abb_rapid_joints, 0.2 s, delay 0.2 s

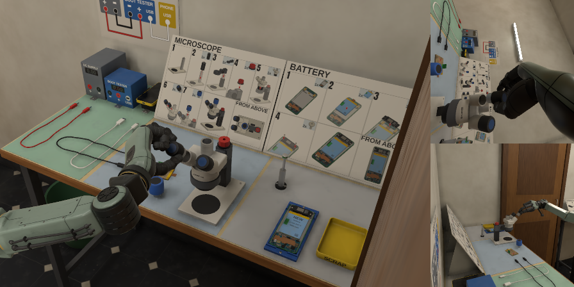R joints 53 -13 121 85 -81 -124, 486 -131 251, 92 -8 -39, 27 84 47, 28, tips 20 32 148, 31 79 150, 8 79 150, -14 51 68. Torso joints 779. Base. Camera -84 -715 863, 63 50 -59, 63 -77 1
MoveAbsJ [53.3,-13.0,121.5,85.0,-80.6,-123.7], vmax, fine, tool0;
g_MoveTo 27.9;
Set_thumb [19.9,31.9,148.3];
Set_index [30.7,79.2,149.9];
Set_middle [7.7,78.7,149.6];
Set_ring [-13.5,51.3,67.7];
Set_torso [779.0];
Set_base [0.0,0.0,0.0];

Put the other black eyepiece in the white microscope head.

MoveAbsJ [52.7,-12.4,118.9,84.9,-80.4,-125.2], vmax, fine, tool0;
g_MoveTo 13.4;
Set_thumb [23.3,67.6,135.0];
Set_index [28.1,60.4,143.9];
Set_middle [7.3,60.4,142.4];
Set_ring [-13.5,50.9,67.9];
Set_base [-0.1,0.0,0.0];
